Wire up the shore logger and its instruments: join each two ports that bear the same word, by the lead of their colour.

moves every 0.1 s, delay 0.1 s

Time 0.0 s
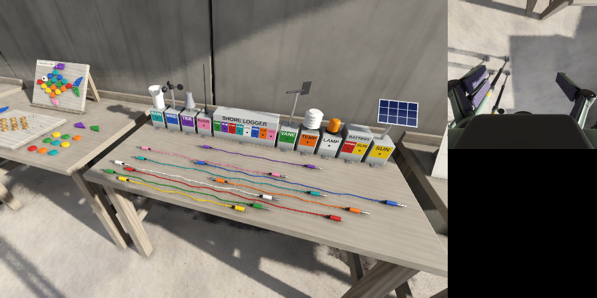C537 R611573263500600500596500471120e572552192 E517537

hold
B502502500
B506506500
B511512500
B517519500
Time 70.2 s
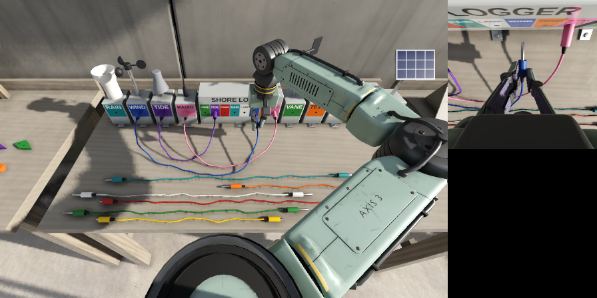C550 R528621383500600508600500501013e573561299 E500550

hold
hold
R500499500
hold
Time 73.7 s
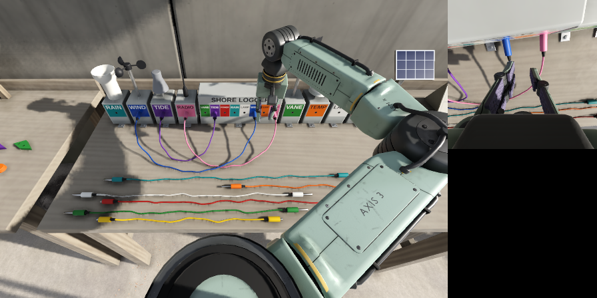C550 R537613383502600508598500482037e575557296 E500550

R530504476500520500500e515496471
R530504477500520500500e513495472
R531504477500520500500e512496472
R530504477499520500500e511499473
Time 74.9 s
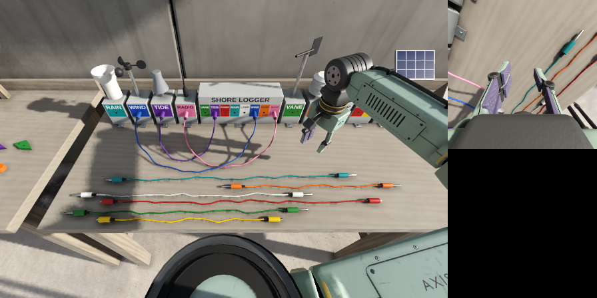C550 R573618354507600504550500414045e586555263 E500550

R530504478500520499500e502498478
R530505477500520499500e502500477
R530505476500520500500e501499479
R528507478500519500500e501501481
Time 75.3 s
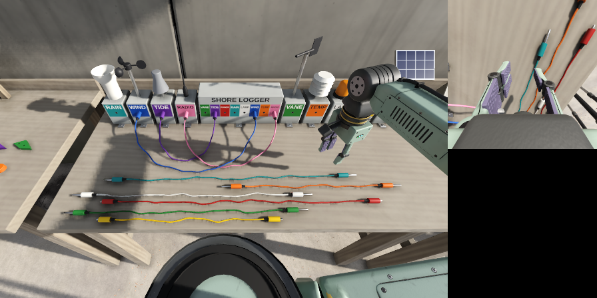C550 R586620345508600502524500403045e587555254 E500550

R525510480500517500500e501503484
R518514486500512500500
R510516492500506500500
R504512497
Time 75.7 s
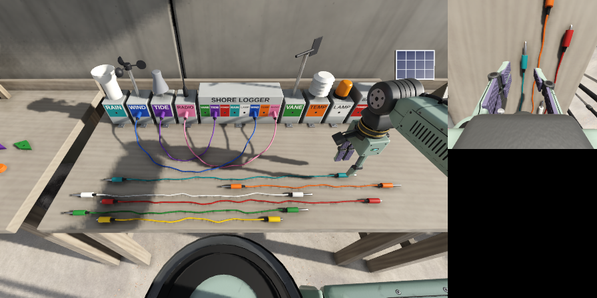C550 R593625339508600501506500400045e588557248 E500550

hold
hold
hold
R499506500499503500479
R498512500499505500500
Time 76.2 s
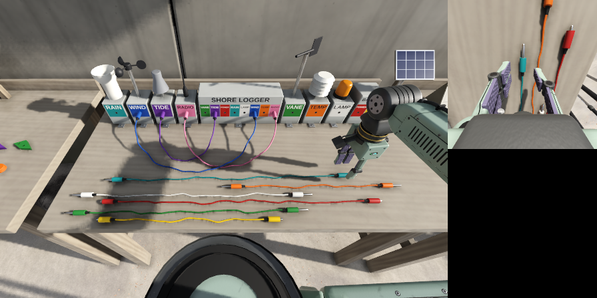C550 R594626339509600501506500400045e588558249 E500550

R498517500500506500500
R498517500500505500500
R499514500
R499509500
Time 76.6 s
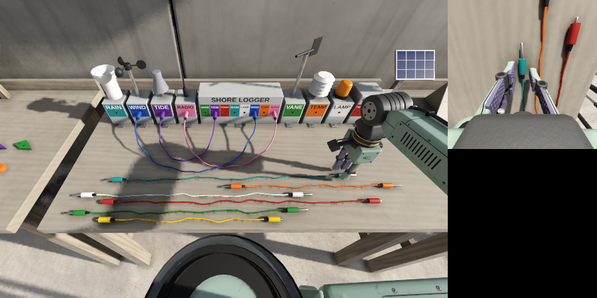C550 R593633339509600499498499400024e589561250 E500550

R500506500
R500504500
R500503500
hold
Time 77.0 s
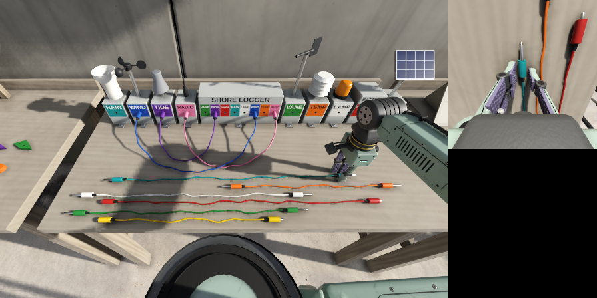C550 R593635339509600499498499400023e589562250 E500550

R500501500500500500477
R500502500
hold
hold
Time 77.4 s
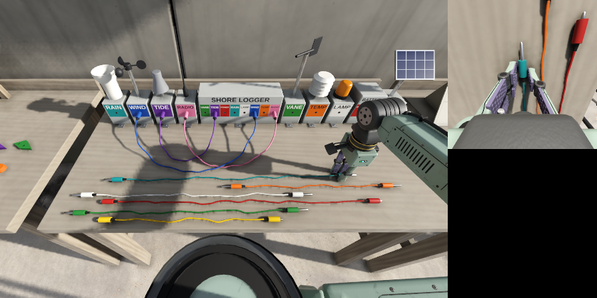C550 R593635339509600499498500400015e589563250 E500550

hold
hold
hold
hold
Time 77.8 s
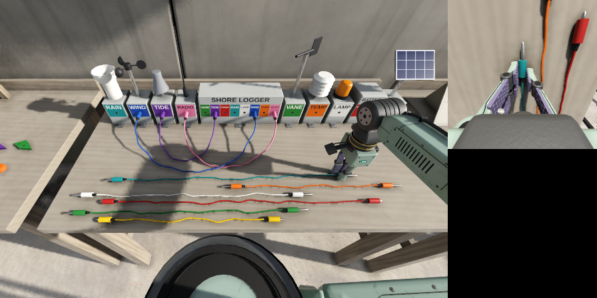C550 R593635339509600500498500400014e589563249 E500550

hold
hold
R500491499e499491500
R499480500500498500500
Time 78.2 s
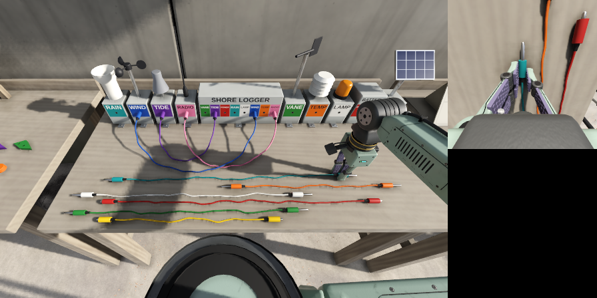C550 R593635339508600499498499400013e589562249 E500550

R497469502500492500500
R492465503500486500500
R484465507500483500500
R474472511500482500500e496485508
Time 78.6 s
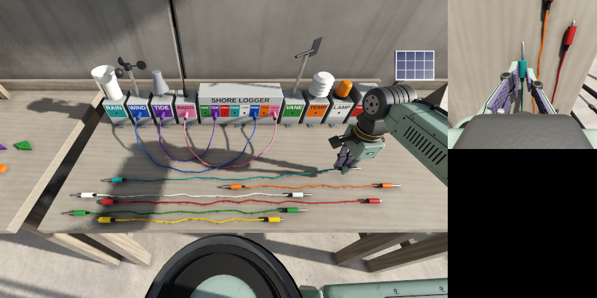C550 R591623340509600501511500401013e588556249 E500550

R466482514500481500500e497489513
R462491516500480500500e498495517
R460497517500480500500e499499519
R460500517499481501500e499501520
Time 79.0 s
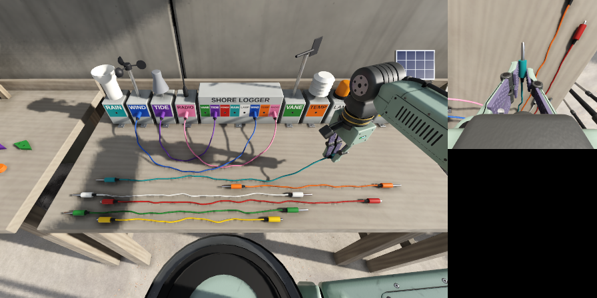C550 R577616345509600503538500407013e587553255 E500550

R461500516500481501500e498501522
R459500517500481501500e498502522
R460500516500481500500e497501523
R460500516500481500500e496502525
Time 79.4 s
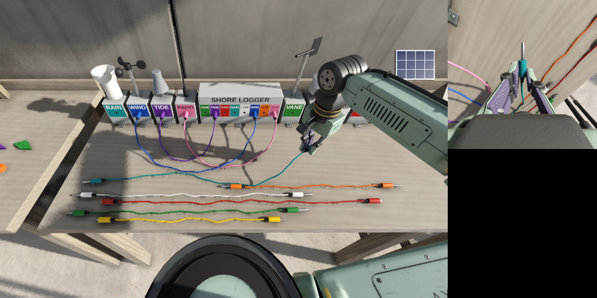C550 R561616352507600505561499421013e586553265 E500550

R460500517500481501500e495503527
R461500517500481501500e494502527
R460500517500481501500e492502529
R459500516500481500500e491502529
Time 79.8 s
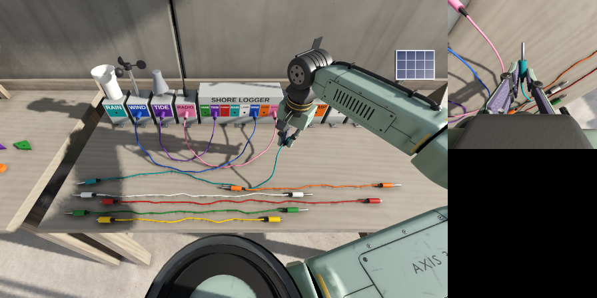C550 R544616358505600506580499440013e583554276 E500550

R459500516500481500500e490503530
R460500517501480500500e488502530
R461500517501481501500e487502529
R461501517500481501500
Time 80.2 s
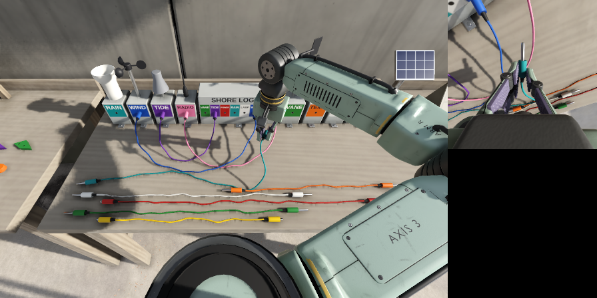C550 R528616365503600508594499465013e578554289 E500550

R463502519500481500500
R465505522500481500500
R471509527500483500500
R480513529501486501500e482508527
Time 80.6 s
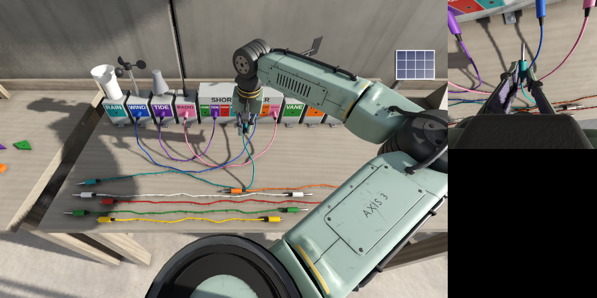C550 R513617373501600507600500490013e570558302 E500550

R490513525501491501500e487508519
R497510519
R500506511
hold
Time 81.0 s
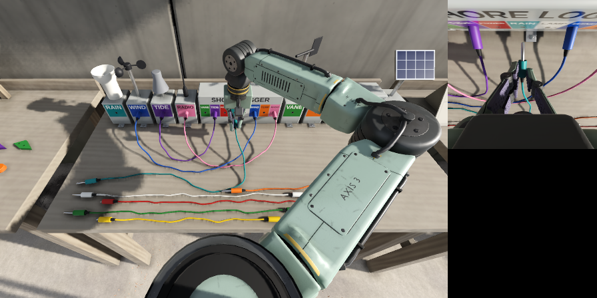C550 R509622383499600508600500501013e566561308 E500550

hold
hold
R500499503500500499500
R500498506501500499500
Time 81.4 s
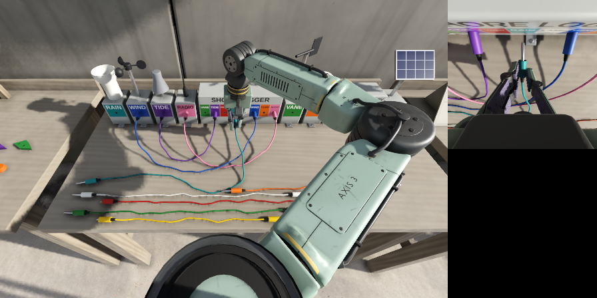C550 R509622383500600508600500501013e566561308 E500550

R500498509
R500499511
R500500512
R500500511
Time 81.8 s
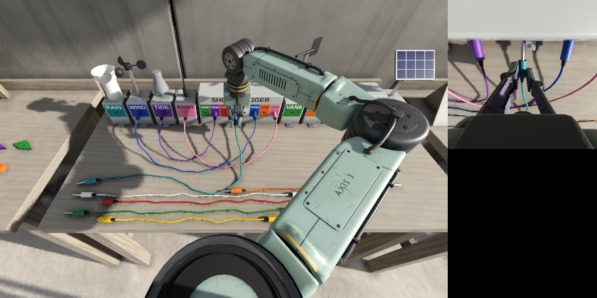C550 R508622387500600509600500501013e564561311 E500550

R500499512
R500500512
R500500513
R500500512
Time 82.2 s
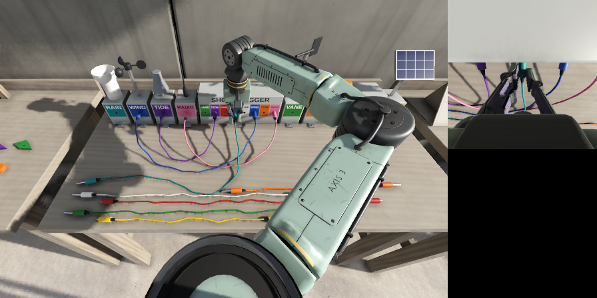C550 R508622391500600508600500501013e561562314 E500550

R500500513503500500500e495496504
R500500514e498497501
R500500510504500500500
R500500508504500500500
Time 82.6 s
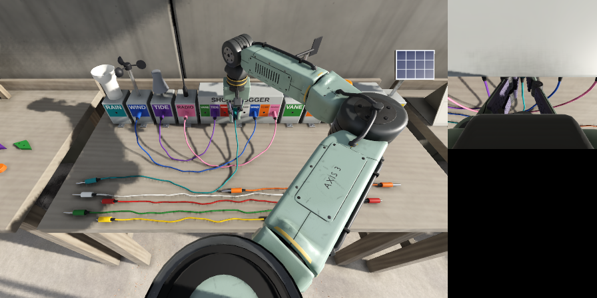C550 R508622394501600509600499501013e560561315 E500550

hold
R500500507504501500500
hold
hold
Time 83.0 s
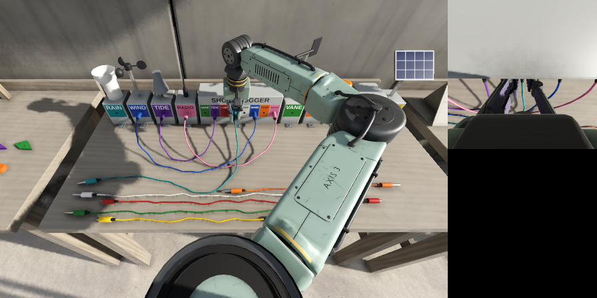C550 R508622394501600509600499501013e560562315 E500550

R500499504502500500500
R500499501500500500512
R500499500
R500500499500500500500
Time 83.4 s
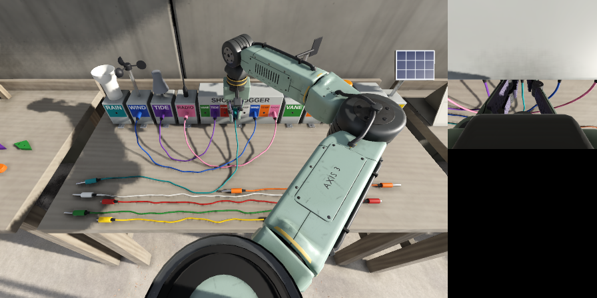C550 R509622394501600509600499501020e560561315 E500550

R500500499
R500499499
R499492495
R497484490
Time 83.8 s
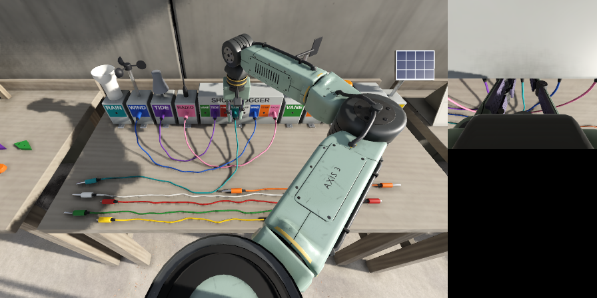C550 R508621393501600509600499501026e560561314 E500550

R488479483500496500500
R477479477500491500518e502486494
R466487475500486500500e498490499
R459495476501482500500e494495504
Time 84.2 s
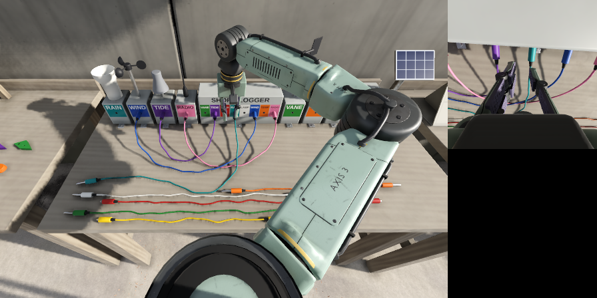C550 R500613385500600510599499512031e561556312 E500550

R457501478501481500500e492501508
R456503479500480501500e490502510
R456504479500480501500e488503512
R455504478500480501500e486503513
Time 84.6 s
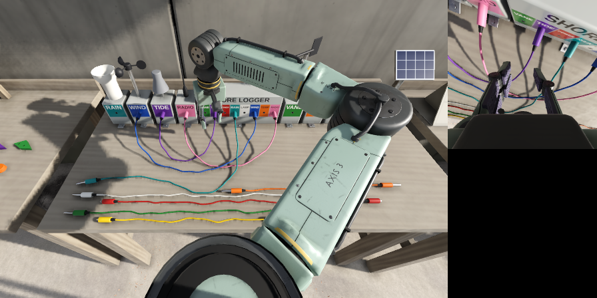C550 R482614376497599510592499539044e557557316 E500550

R457504479501481501500e485503513
R456504479501480501500e483503514
R457504479500480501500e480502515
R456503479500481501500e478504516
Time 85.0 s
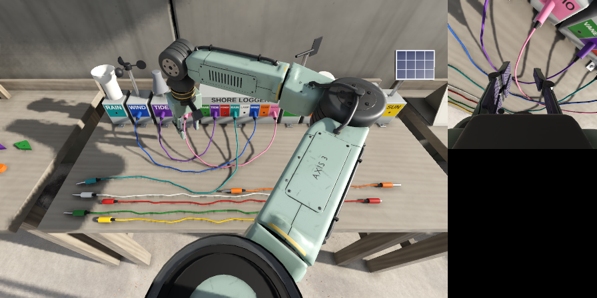C550 R465616367493599510578499563044e550557322 E500550

R456503479500481501500e477504516
R457503479500481501500
R456504478500480501500
R456504479501480501500
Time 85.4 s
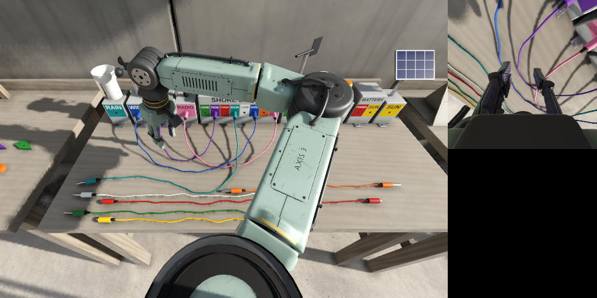C550 R447617358490599508558500582044e540559328 E500550

R455504478501480501500e469503515
R456504478500480501500e467503514
R457504478500480501500e466505513
R456504478500480502500e465507512
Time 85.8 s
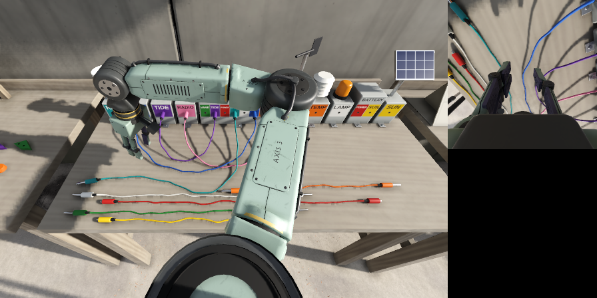C550 R429619349487599505532499595044e526561334 E500550

R457503479500481502500e465504510
R456503478500481501500e462504509
R457504479500481501500e462504507
R456505478500480501500
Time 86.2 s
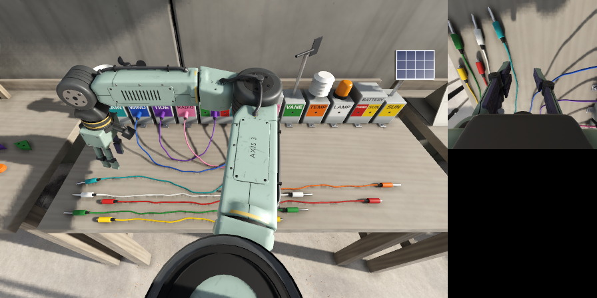C550 R411620340485599501505500600044e511563338 E500550

R459507480500481502500
R464510482500484502500
R476514488500490501500
R486516493500495500500
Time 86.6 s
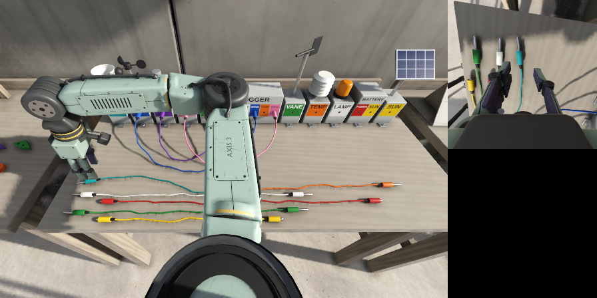C550 R397624333484599497483500599044e497567339 E500550

R495511498
hold
R500500501500500501500
hold
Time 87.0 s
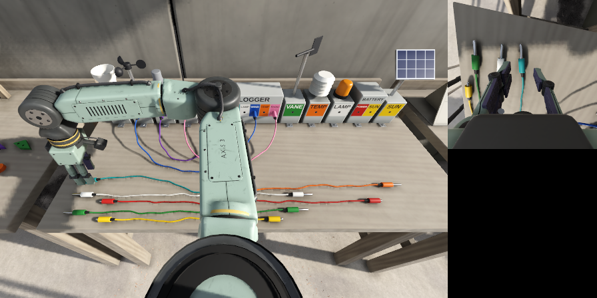C550 R395627332484599497482500598044e496568339 E500550

hold
R501505500500498500479e502498500
R502510500500496500500
R502514500500495501500
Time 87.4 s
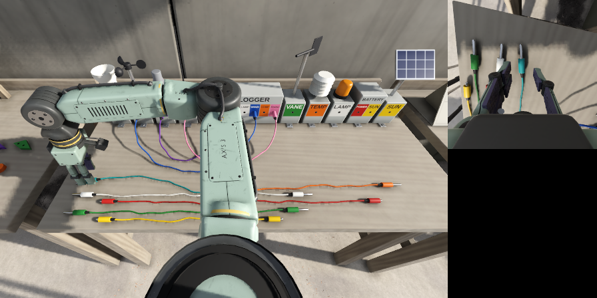C550 R396629332484599497479500598037e496569339 E500550

R501515500500496501500
R501512500
R500509500
R500505500
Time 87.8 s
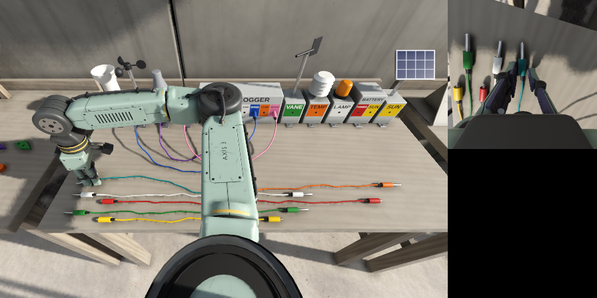C550 R396634332483598496475500597023e497572339 E500550

R500504500
hold
hold
R500502500500500500478
hold
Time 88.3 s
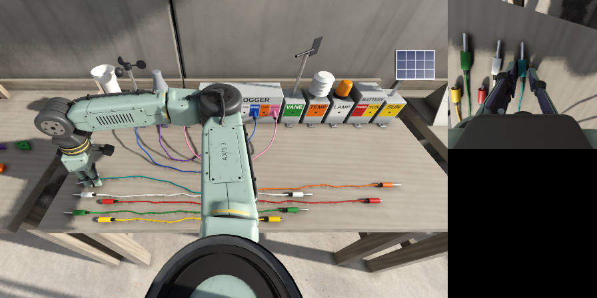C550 R396634332483598496475500597022e497572339 E500550

hold
R500502501500500500500
hold
hold
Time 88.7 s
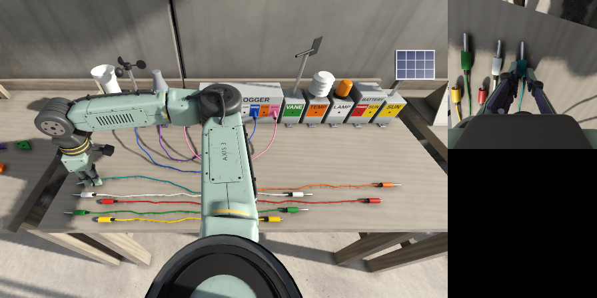C550 R396635332483598496475500597014e497573339 E500550

hold
hold
hold
hold
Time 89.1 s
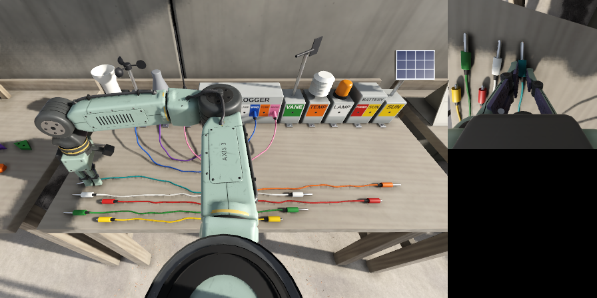C550 R396635332483598496475500597014e497573339 E500550

R500491501500501500500
R500482501500504500500
R500476501500509500500
R500477502500515500500e502484499
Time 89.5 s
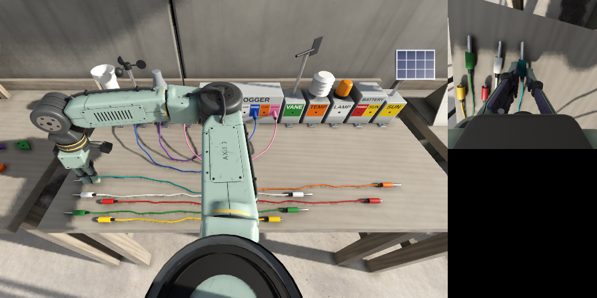C550 R396629333483598497481500598014e497570339 E500550

R500480504500518500500e500482499
R500481506500519500500
R500483509500519500500
R499484512500520500500
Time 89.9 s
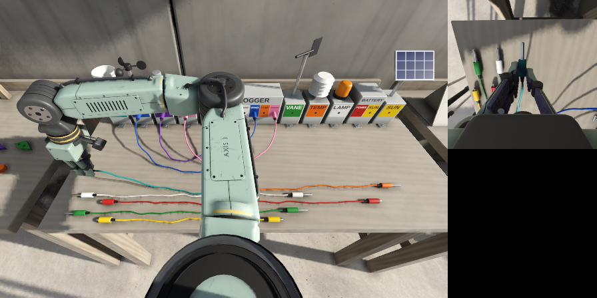C550 R396621335482598501507500600014e497564339 E500550

R499487515500520500500
R499489517500520500500e498489498
R500492518500519500500e498490498
R500494519500519500500e497491498
